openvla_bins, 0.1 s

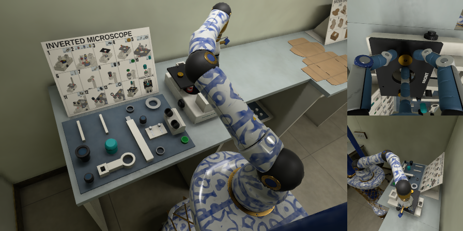R 141 -226 972, -14 61 78, 3 79 -61, 35, tips 0 -25 147, 22 13 146, -22 13 147. Base. Camera 754, 14 -61 -78

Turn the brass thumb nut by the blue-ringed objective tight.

128 128 127 134 101 94 62 128 128 128 128 128 128 128 128 128 128 128 128
